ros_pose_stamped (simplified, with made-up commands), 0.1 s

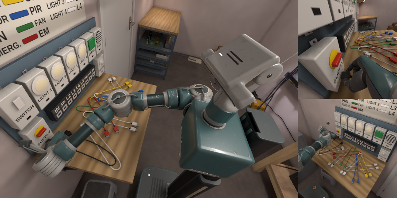R 672 74 64, 68 -6 -73, -9 -100 -1, 5, tips 12 35 123, 15 65 125, 7 45 63, -10 43 55, -22 42 51. Base. Camera 253 313 738, 3 -71 -71, -97 -19 15
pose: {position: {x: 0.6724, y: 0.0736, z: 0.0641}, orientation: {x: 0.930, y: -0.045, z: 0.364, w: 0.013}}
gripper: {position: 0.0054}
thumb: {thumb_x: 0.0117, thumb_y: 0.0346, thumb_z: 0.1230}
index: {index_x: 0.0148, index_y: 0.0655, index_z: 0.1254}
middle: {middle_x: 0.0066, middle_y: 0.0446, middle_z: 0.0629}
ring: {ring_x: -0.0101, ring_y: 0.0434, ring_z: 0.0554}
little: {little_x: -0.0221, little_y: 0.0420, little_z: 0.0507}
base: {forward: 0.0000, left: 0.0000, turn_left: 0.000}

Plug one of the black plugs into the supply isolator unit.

pose: {position: {x: 0.6835, y: 0.0820, z: 0.0640}, orientation: {x: 0.929, y: -0.041, z: 0.366, w: 0.010}}
gripper: {position: 0.0000}
thumb: {thumb_x: 0.0201, thumb_y: 0.0668, thumb_z: 0.1072}
index: {index_x: 0.0224, index_y: 0.0297, index_z: 0.1080}
middle: {middle_x: 0.0066, middle_y: 0.0453, middle_z: 0.0624}
ring: {ring_x: -0.0104, ring_y: 0.0430, ring_z: 0.0554}
little: {little_x: -0.0214, little_y: 0.0413, little_z: 0.0513}
base: {forward: 0.0001, left: 0.0001, turn_left: 0.000}
